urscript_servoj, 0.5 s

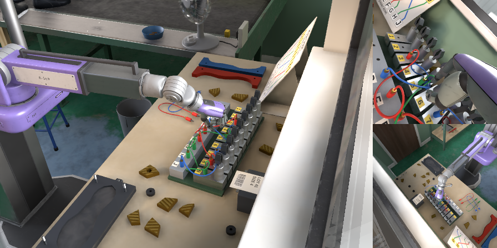R joints -4 91 184 25 -53 -38, 823 129 120, 12 7 -99, 83 54 14, 4, tips 15 31 122, 16 64 122, 7 36 87, -8 31 78, -18 32 70. Torso joints 590. Base. Camera 1186 -884 962, -34 72 -61, 92 40 -4
servoj([-0.0634, 1.5917, 0.184, 0.4432, -0.9170, -0.6606])
rq_move(244)
set_thumb([0.015, 0.031, 0.122])
set_index([0.016, 0.064, 0.122])
set_middle([0.007, 0.036, 0.087])
set_ring([-0.008, 0.031, 0.078])
set_little([-0.018, 0.032, 0.070])
set_torso([0.590])
set_base([0.000, 0.000, 0.0000])

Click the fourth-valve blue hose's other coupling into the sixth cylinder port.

servoj([-0.0957, 1.6181, 0.201, 0.4481, -1.1047, -1.0350])
set_thumb([0.015, 0.032, 0.122])
set_index([0.015, 0.063, 0.123])
set_middle([0.007, 0.036, 0.086])
set_ring([-0.008, 0.031, 0.077])
set_little([-0.018, 0.032, 0.071])
set_base([0.000, 0.000, -0.0003])
